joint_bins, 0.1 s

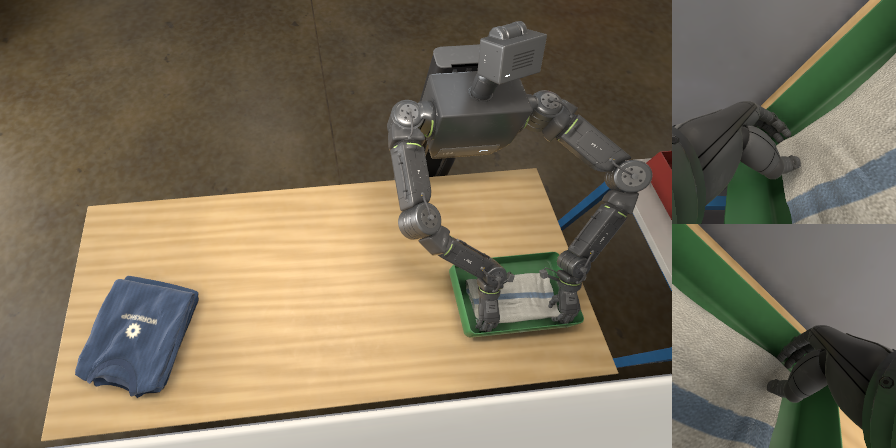R joints 77 5 -114 69 38 -55 93, 606 32 36, 8 0 -100, 100 1 8, 28, tips 13 19 104, 18 59 106, 2 59 106, -12 62 103, -25 63 93. L joints 84 46 -122 86 33 -33 84, 604 268 36, 7 0 -100, -100 0 -7, 30, tips 13 -19 104, 18 -61 106, 3 -62 106, -12 -61 103, -25 -64 93. Torso joints 761. Base. Camera 833 -502 1320, -44 5 -90, 10 100 1

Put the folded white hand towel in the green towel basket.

129 129 128 131 129 127 129 153 128 129 128 128 128 128 128 131 127 129 129 128 128 130 128 130 129 128 130 129 127 127 151 128 127 128 128 128 128 128 127 127 128 126 128 128 126 128 128 128 128 128
